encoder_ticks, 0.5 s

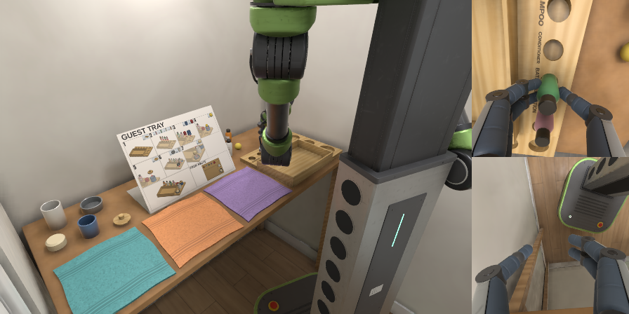R joints 9 -51 133 -38 -65 -108, 168 -297 -13, 0 0 -100, -34 94 0, 55, tips 0 -37 146, 12 36 147, -12 36 147. L joints -33 19 89 -32 -85 -127, 552 -23 60, -3 0 -100, 92 40 -3, 23, tips 0 19 145, 12 -22 146, -12 -21 146. Torso joints 638. Base. Camera -519 574 677, 81 -32 -50, -38 -93 -2
2149,1463,3565,1614,1304,822,55,0,-37,146,12,36,147,-12,36,147,1668,2261,3061,1685,1076,602,23,0,19,145,12,-22,146,-12,-21,146,638,0,0,2048

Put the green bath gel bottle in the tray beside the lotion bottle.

2149,1463,3565,1614,1304,822,55,0,-37,146,12,36,146,-12,36,146,1669,2260,3060,1685,1076,602,31,0,24,146,12,-26,146,-12,-25,146,638,0,0,2048
